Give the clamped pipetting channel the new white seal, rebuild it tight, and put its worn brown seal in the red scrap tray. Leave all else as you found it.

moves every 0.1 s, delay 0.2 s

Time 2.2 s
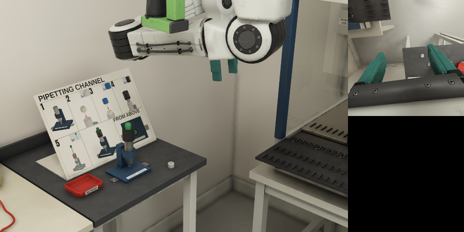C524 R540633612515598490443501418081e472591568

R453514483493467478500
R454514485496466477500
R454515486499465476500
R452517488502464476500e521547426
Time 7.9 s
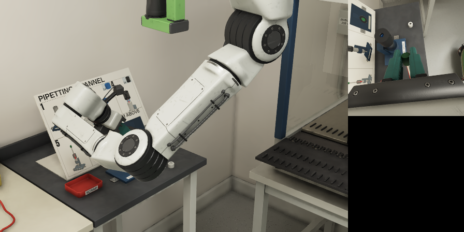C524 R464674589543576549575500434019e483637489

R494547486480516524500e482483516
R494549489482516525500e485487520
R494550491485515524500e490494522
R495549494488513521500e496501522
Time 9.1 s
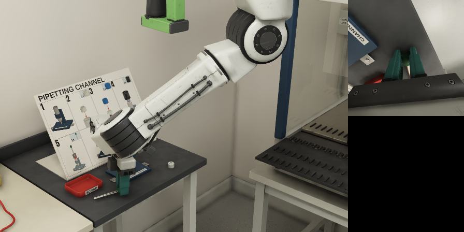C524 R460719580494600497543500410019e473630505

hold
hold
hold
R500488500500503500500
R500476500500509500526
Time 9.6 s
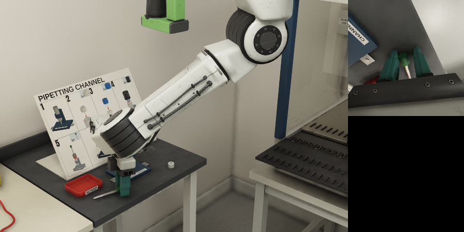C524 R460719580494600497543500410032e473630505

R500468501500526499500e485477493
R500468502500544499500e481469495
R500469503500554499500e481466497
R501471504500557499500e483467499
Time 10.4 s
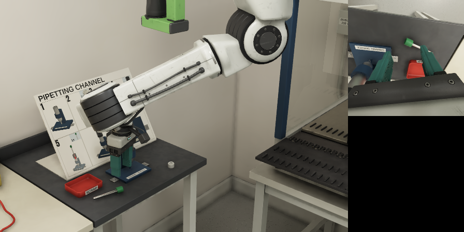C524 R460698582496600503449500414058e462612503

R502478508499559500500e491475509
R502479508499558500500e492476511
R502480510499558500500e493478512
R502480510499558500500e495482512
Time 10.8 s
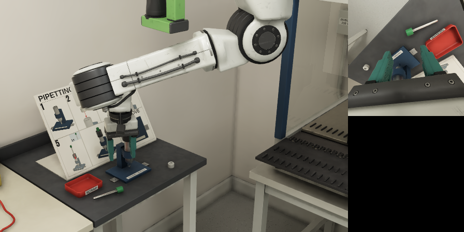C524 R461688585499600504402499482058e458600506

R502480512499559500500e496484514
R501481513500559500500e496482515
R502483514500558500500e497485517
R501484515500558501500e498487518
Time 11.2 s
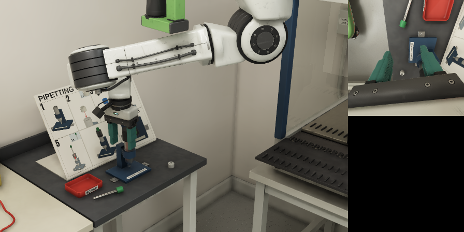C524 R461680589501600502421500561058e456592511

R502484517500559501500e499493516
R502486519500559501500e500501515
R502488521500558501500
R502491524500558501500
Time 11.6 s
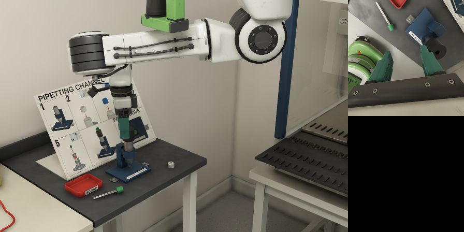C524 R462673596501600500493500600058e455586518

R502495527500558501500e503497528
R503501528500556500500e504500528
R503508522501547500500e504504523
R502513514501536500500e503506513
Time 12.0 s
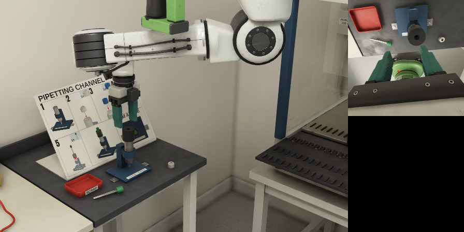C524 R463669606500600499570500571058e455587527

R500509506501520500500e502505507
hold
R500500500500501501500
hold
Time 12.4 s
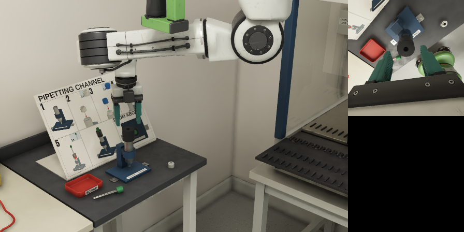C524 R464673612500600500597500526058e457588534

R500500500500500500500
hold
R500499500
hold
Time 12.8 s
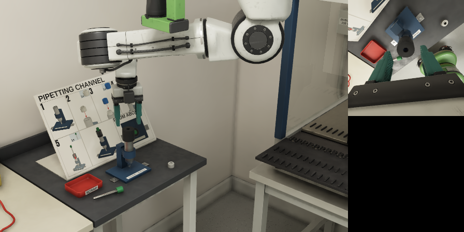C524 R464673612500600500597500525058e457588535

hold
R501499500
hold
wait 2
R500510500500500500492
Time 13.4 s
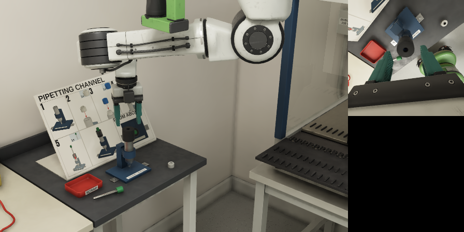C524 R464673612500600500597500525058e457588534

R500521500
R500525500
R500520500
R500512500
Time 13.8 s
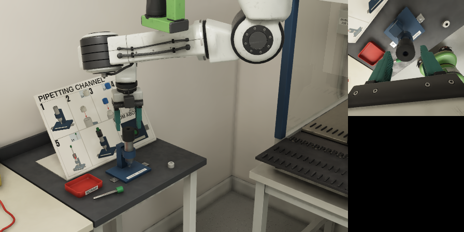C524 R464679613500600500597500525058e457591535

hold
hold
R501500499500500500481
hold
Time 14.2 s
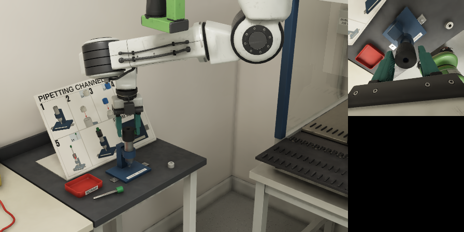C524 R464683613500600500597500525050e458595536

hold
hold
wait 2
R501500500500475500500e500500500
R501500500500450500500
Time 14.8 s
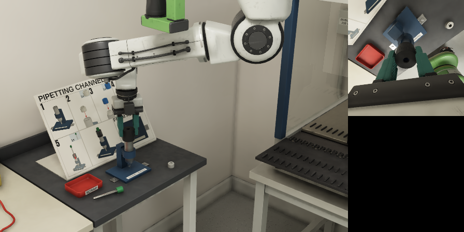C524 R464683613500600500597500525039e458595536

R501500500500438500500e500502497
R501500500500437500500
R501500500500438500500
R501500500500438500500e501505498
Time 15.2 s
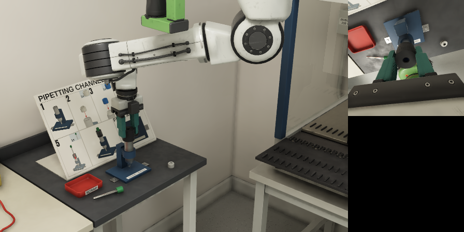C524 R464683612500600500569500573039e458595535

R501500500500438500500
R501500500500438500500
R501500500500438500500e501506498
R501500500500438500500
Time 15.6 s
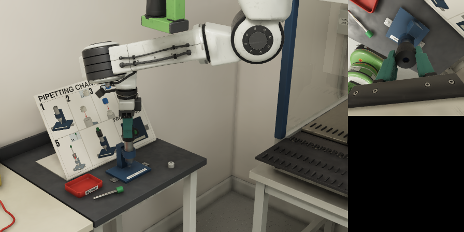C524 R464683612500600500486500599039e459598534

R501500500500438500500e501505498
R501500500500438500500
R501500500500438500500
R501500500500438500500e502508498
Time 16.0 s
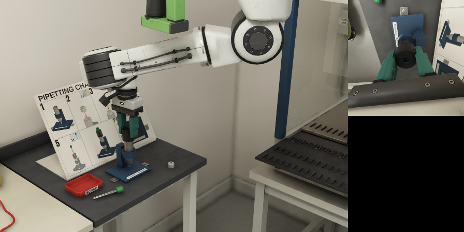C524 R464683612500600500414500551039e459600533

R501500500500438500500
R501500500500438500500
R501500500500438500500e503509498
R501500500500438500500
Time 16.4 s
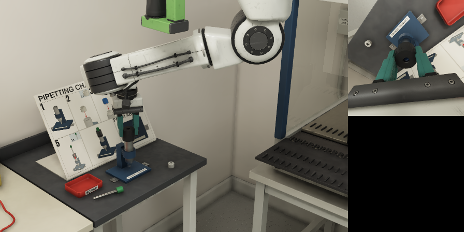C524 R464683612500600500406500465039e460604532

R501500500500438500500e503509498
R501500500500439500500
R501500500500439500500
R501500500500438500500e505512498
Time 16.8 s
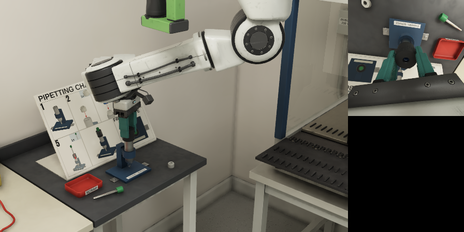C524 R464683612500600500469500405039e461608531

R501500500500438500500
R501500500500438500500e505511498
R501500500500438500500
R501500500500440500510e506513498
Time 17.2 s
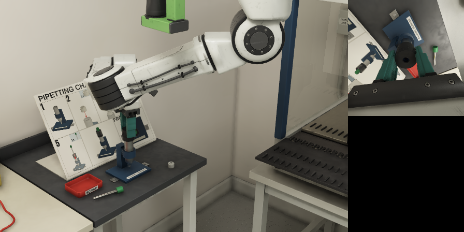C524 R464683612500600500554500416039e463613531

R501500500500454500509
R501500500500470500500
R501500500500485500500
hold
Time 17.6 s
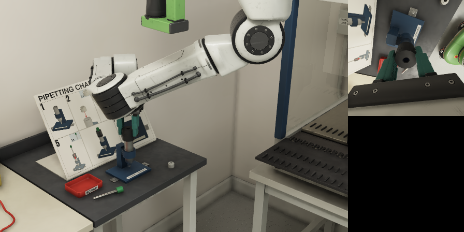C524 R464683613500600500598500480039e466618530

hold
hold
hold
hold
hold
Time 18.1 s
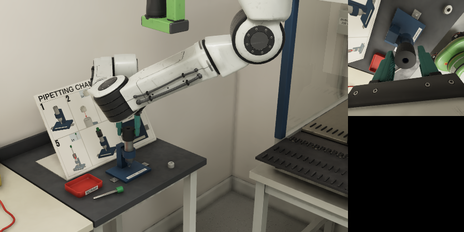C524 R464683613500600500600500493048e466619530

hold
hold
R499500499
hold
R500500500
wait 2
R500500500500525500500e496492500
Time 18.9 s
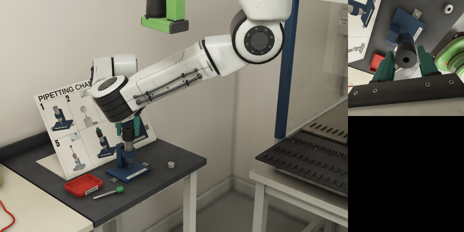C524 R464683612500600500600500493048e466619530

R500500500500550500500
R500499500500561500500e493485501
R500499500500561500500
R500499500500561500500e494486501
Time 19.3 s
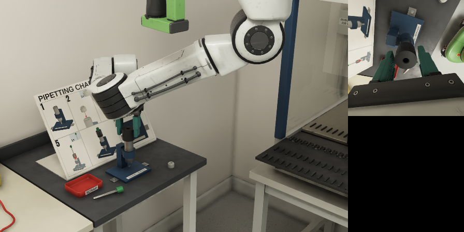C524 R464683613500600500592500460048e465616530

R500500499500561500500
R500499500500562500500e495488502
R501500500500562500500
R500499500500562500500e495487503
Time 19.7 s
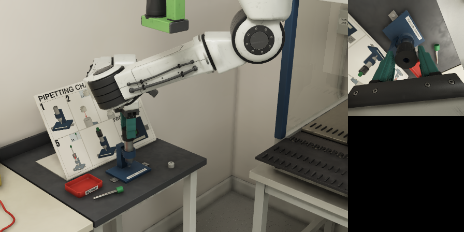C524 R464683612499600500527500404048e463611531

R500499500500561500500
R500499500500561500500
R501500500500562500500e497490504
R500500500499562500500
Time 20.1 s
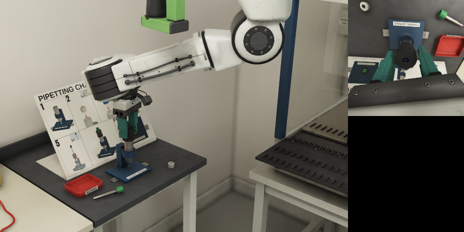C524 R464683612500600500442500418048e461606532

R500499500500562500500
R500499500500561500500e498491502
R500500499500561500500
R500500500500562500500e498491503
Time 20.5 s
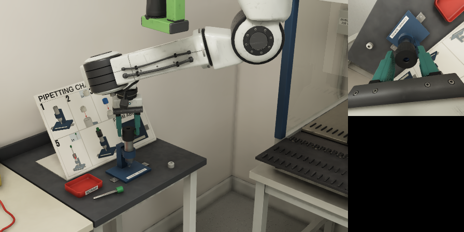C524 R464683613500600500400500494048e460603533

R500500500500562500500
R500499500500562500500e498491502
R501500500500562500500
R500499500500562500500
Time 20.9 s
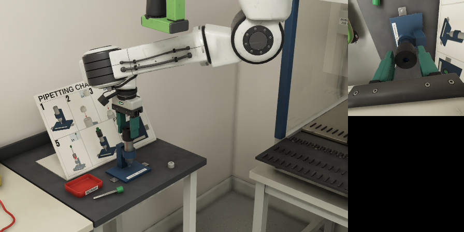C524 R464683612500600500432500573048e459599534

R500500500500559500483e499494501
R500499500500545500500
R500500500500529500500
R500500499500514500500
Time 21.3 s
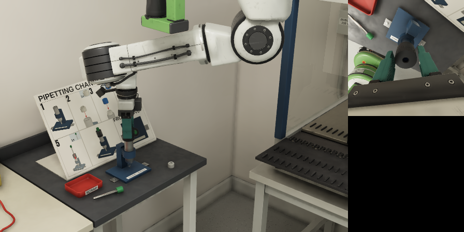C524 R464683613500600500514500599048e459597535

R500500499500505500500
hold
hold
hold
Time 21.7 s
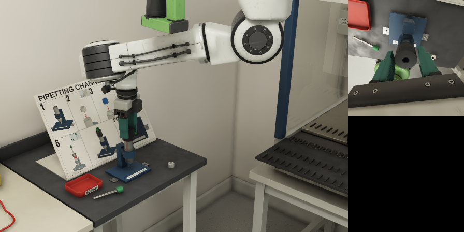C524 R464683612500600500540500592048e458596535

hold
hold
R500499500500475500500
R500499500500451500490e500502498
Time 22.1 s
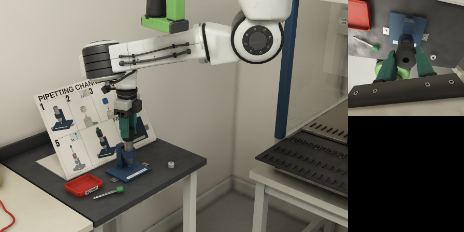C524 R464683612500600500540500592039e458596535

R500499500500439500500
R500499500500439500500
R500499500500438500500e501505497
R500499500500438500500
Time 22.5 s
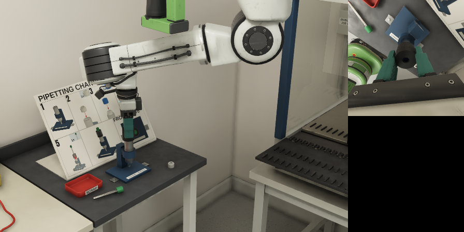C524 R464683612500600500474500597039e459598535

R500499500500438500500e501505498
R500499500500438500500
R500499500500438500500e501505498
R500499499500439500500
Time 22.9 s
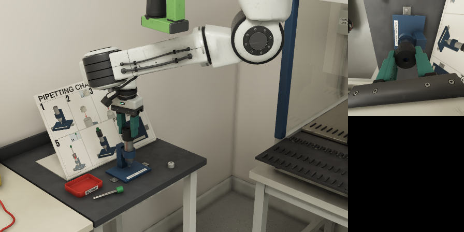C524 R464683613500600500409500541038e459600534

R500499499500439500500
R500499499500438500500e503510498
R501499499500438500500
R501499500500438500500e503508498
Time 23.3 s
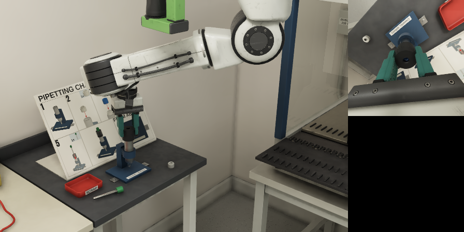C524 R464683613500600500411500455038e460604532

R501499500500438500500
R501499500500438500500e503509499
R501499500500438500500
R501499500500439500500e504510498
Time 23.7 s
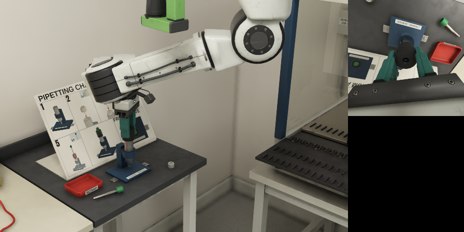C524 R464683612500600500480500402038e461608531

R501499500500439500500
R501499500500438500500e505511499
R501499500500438500500
R501499500500441500510e505512499
